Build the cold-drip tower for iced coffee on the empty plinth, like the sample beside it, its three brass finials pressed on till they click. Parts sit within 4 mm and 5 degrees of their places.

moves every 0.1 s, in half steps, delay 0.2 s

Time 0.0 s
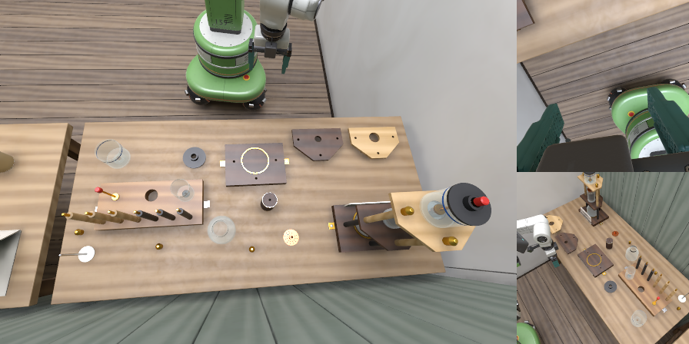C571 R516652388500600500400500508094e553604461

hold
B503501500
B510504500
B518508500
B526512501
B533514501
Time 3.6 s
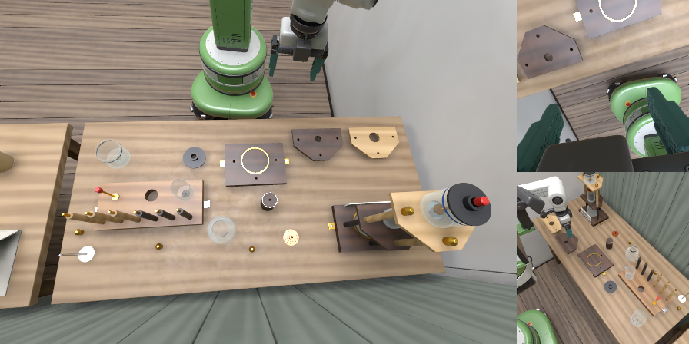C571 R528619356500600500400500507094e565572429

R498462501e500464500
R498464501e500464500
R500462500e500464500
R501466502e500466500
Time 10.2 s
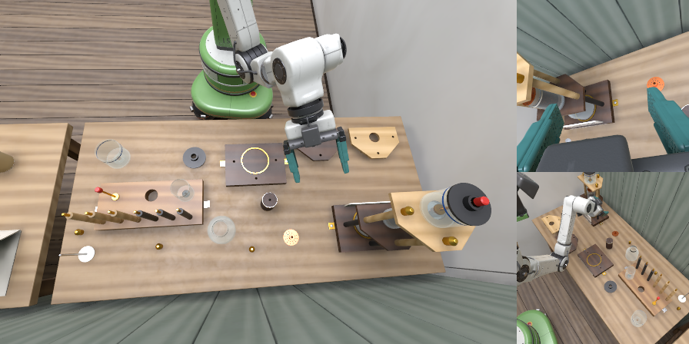C571 R542621289536563431409540489094e504645385

R526434485491488489500e486478459
R527430487489488490500e481476455
R528424492489488490500e476472451
R527424494488486493500e468468447
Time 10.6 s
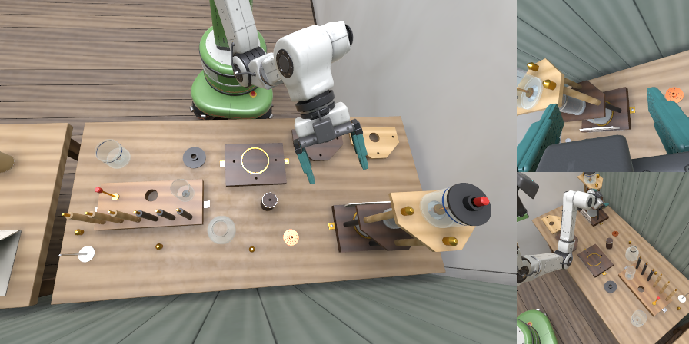C571 R547610286544556430412545481094e502641378

R526426495490484495500e460466445
R521434499490482499500e452462445
R518444502491482501500e444460446
R513458506493484504500e435458447
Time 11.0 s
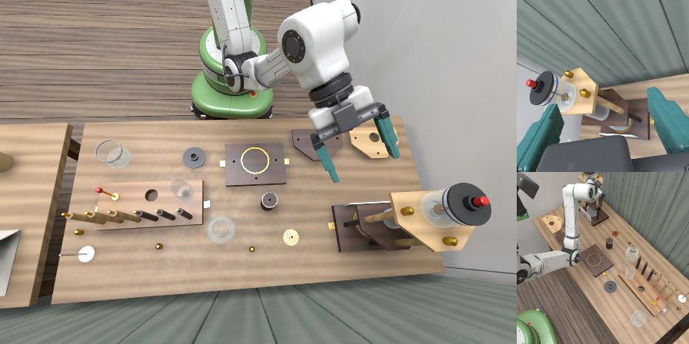C571 R553594284553548430417547469094e496634367

R506476506498484508500e424456449
R497494507501484513500e417452453
R487516506505486518500e408450462
R474540505509490521500e404450469
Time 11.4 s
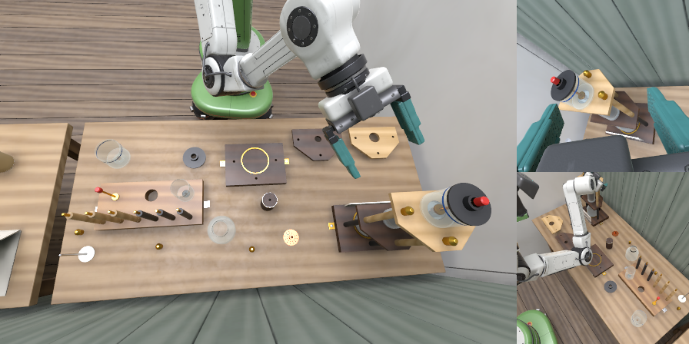C571 R556585285559547435420542458094e482626356

R459562503515494524500e398450478
R442580502519498526500e395450485
R426594503522500526500e392450496
R409606507527504528500e393450505
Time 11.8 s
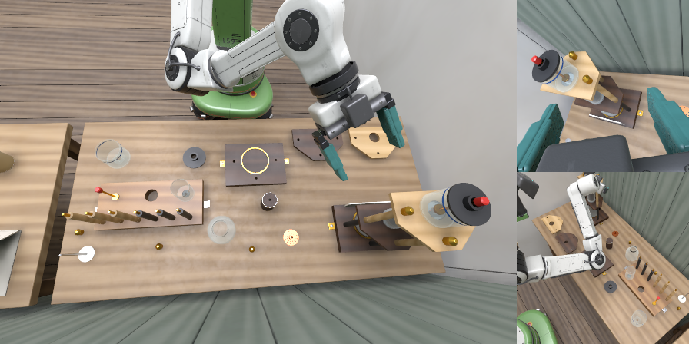C571 R551593286556559442417533454094e463615350

R392614510532508527500e396450512
R378618517532512527500e399452520
R368616524533516526500e403452527
R361610533535520525500e411454532
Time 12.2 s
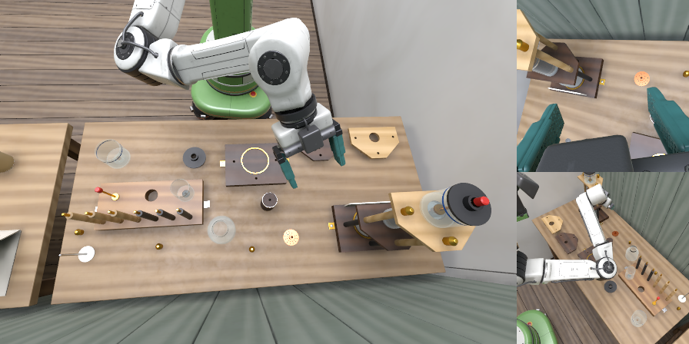C571 R533615287541579454411524462094e440605350

R359604539534522523500e420458535
R361596547533522522500e428460537
R369584551532522517500e435464540
R380572554529522515500e444470539
